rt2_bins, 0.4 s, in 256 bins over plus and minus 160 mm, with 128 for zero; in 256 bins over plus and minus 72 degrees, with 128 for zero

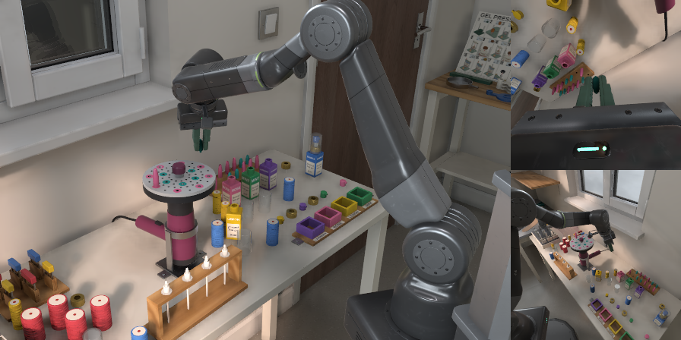R 587 352 218, 31 0 -95, -1 100 -1, 11. Base. Camera -715 583 831, 85 -24 -46, -26 -96 2

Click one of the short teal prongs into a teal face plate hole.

0 64 164 156 128 128 128 255 128 128 128
